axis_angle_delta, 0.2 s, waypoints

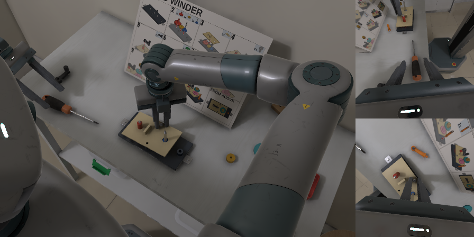R 470 85 52, 0 0 -100, 72 -70 0, 17. L 357 414 60, 10 -69 -72, -99 -15 0, 62. Base. Camera 79 -203 850, 46 27 -85, 55 -84 3

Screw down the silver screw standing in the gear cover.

right position: 0.0 0.0 0.0; rotation: 0.00 -0.01 1.00 36.0
left position: 0.0 0.0 0.0
